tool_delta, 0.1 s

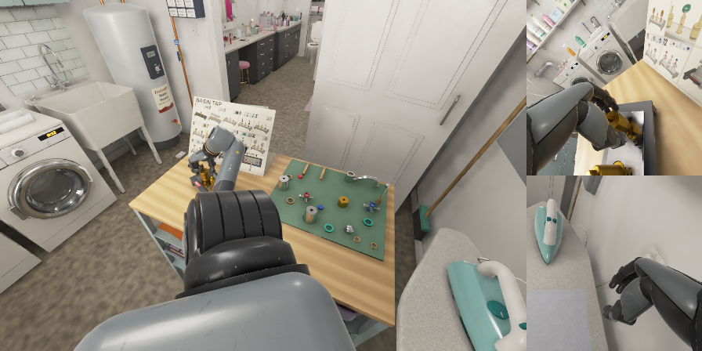R 518 441 -206, 0 100 0, 92 0 40, 34, tips 17 21 123, 26 72 125, 6 72 125, -15 72 121. L -247 583 659, -3 100 -2, 95 2 -30, 43, tips 17 -17 124, 26 -77 125, 6 -77 124, -13 -40 67. Base. Head 77 43. Camera 1550, 0 68 74, 100 0 0

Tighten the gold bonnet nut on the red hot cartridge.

R499499500500500500501t500500500i500500500m500500500r500500500 L499500499500500500499t500500500i500500500m500500501r500500500 B500500500
